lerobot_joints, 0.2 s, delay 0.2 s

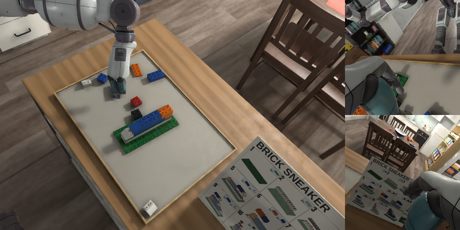R joints 121 67 -38 104 -102 105 -152, 670 -452 364, 0 0 -100, 100 0 0, 119, tips 21 -14 152, 30 130 154, 6 130 155. L joints 134 45 -95 85 135 -88 -86, 734 182 101, -1 -5 -100, 57 82 -4, 25, tips 22 -26 153, 22 -89 155, 9 -54 92. Torso joints 284. Base. Camera 506 -319 848, 37 36 -85, 82 -56 12
{"right_j1.pos": 121.3, "right_j2.pos": 67.2, "right_j3.pos": -38.4, "right_j4.pos": 103.9, "right_j5.pos": -102.0, "right_j6.pos": 105.1, "right_j7.pos": -151.9, "right_grip.pos": 100, "right_thumb_x.pos": 21.3, "right_thumb_y.pos": -13.6, "right_thumb_z.pos": 151.9, "right_index_x.pos": 29.9, "right_index_y.pos": 129.6, "right_index_z.pos": 153.6, "right_middle_x.pos": 5.8, "right_middle_y.pos": 130.3, "right_middle_z.pos": 154.5, "left_j1.pos": 134.3, "left_j2.pos": 45.4, "left_j3.pos": -94.6, "left_j4.pos": 84.9, "left_j5.pos": 135.0, "left_j6.pos": -87.6, "left_j7.pos": -85.9, "left_grip.pos": 21, "left_thumb_x.pos": 21.7, "left_thumb_y.pos": -26.1, "left_thumb_z.pos": 153.3, "left_index_x.pos": 22.3, "left_index_y.pos": -88.9, "left_index_z.pos": 155.0, "left_middle_x.pos": 8.8, "left_middle_y.pos": -54.2, "left_middle_z.pos": 92.4, "t1.pos": 284.1, "forward.pos": 0.0, "left.pos": 0.0, "turn_left.pos": 0.0}

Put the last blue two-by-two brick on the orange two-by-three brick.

{"right_j1.pos": 121.3, "right_j2.pos": 67.3, "right_j3.pos": -38.4, "right_j4.pos": 103.8, "right_j5.pos": -102.0, "right_j6.pos": 105.1, "right_j7.pos": -152.0, "right_grip.pos": 100, "right_thumb_x.pos": 21.2, "right_thumb_y.pos": -13.5, "right_thumb_z.pos": 151.9, "right_index_x.pos": 30.0, "right_index_y.pos": 129.5, "right_index_z.pos": 153.6, "right_middle_x.pos": 5.7, "right_middle_y.pos": 130.2, "right_middle_z.pos": 154.5, "left_j1.pos": 131.7, "left_j2.pos": 46.4, "left_j3.pos": -95.5, "left_j4.pos": 78.8, "left_j5.pos": 130.5, "left_j6.pos": -105.0, "left_j7.pos": -110.3, "left_grip.pos": 20, "left_thumb_x.pos": 21.6, "left_thumb_y.pos": -27.1, "left_thumb_z.pos": 153.3, "left_index_x.pos": 22.2, "left_index_y.pos": -88.4, "left_index_z.pos": 155.0, "left_middle_x.pos": 8.7, "left_middle_y.pos": -54.1, "left_middle_z.pos": 92.0, "t1.pos": 284.7, "forward.pos": 0.1, "left.pos": 0.0, "turn_left.pos": 0.0}
